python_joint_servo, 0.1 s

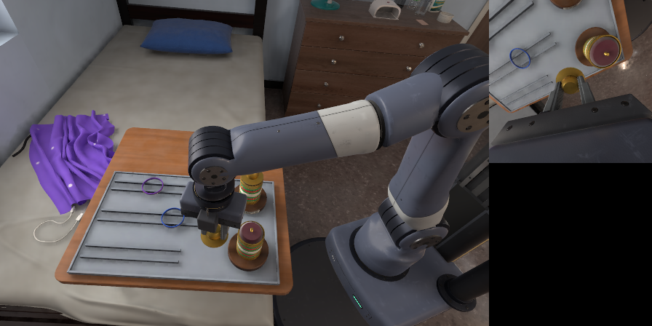R joints 12 26 77 -1 77 -70, 504 -99 140, 0 -1 -100, -85 53 -1, 31. Torso joints 383. Base. Camera 566 165 644, -27 -62 -74, -94 33 7
arm.servo_j([0.216, 0.453, 1.344, -0.010, 1.338, -1.222])
arm.gripper.move(0.031)
torso.move(0.383)
base.move(0.000, 0.000, 0.000)

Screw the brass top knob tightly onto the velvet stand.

arm.servo_j([0.212, 0.376, 1.409, -0.014, 1.353, -1.646])
arm.gripper.move(0.024)
